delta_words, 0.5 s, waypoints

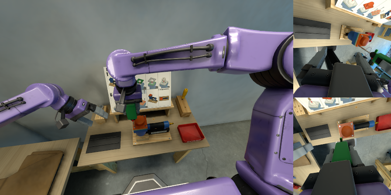R -66 344 254, 0 100 1, 99 0 13, 46. L -238 415 251, 49 87 7, 86 -50 12, 94. Base. Camera 1470, 0 72 69, 100 0 0

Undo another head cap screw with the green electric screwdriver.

R down 8 away 1 tipaway 0 close 10 L left 1 down 1 away 2 tipaway 0 B500500500
